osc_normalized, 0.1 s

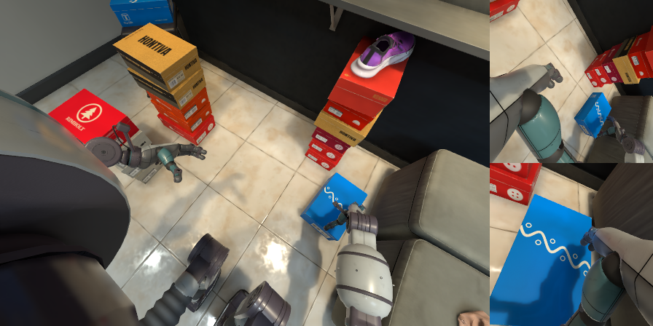R 645 -248 161, -18 10 -98, 91 -36 -21, 119, tips 21 -44 130, 30 160 131, 6 160 132. L 362 308 527, 23 -94 -25, -66 -34 67, 119, tips 21 44 130, 30 -159 131, 6 -160 132. Base. Head 37 65. Camera 268 37 1071, 33 26 -91, 61 -79 0

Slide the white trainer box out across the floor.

[0.085, -0.015, -0.009, 0.002, 0.007, -0.106, -1.00, 0.000, 0.000, 0.000, 0.000, 0.000, 0.000, 0.000, 0.000, 0.000, 0.000, 0.000, 0.000, 0.000, 0.000, 0.000, -1.00, 0.000, 0.000, 0.000, 0.000, 0.000, 0.000, 0.000, 0.000, 0.000, 0.000, 0.000, 0.000, 0.000, 0.000]
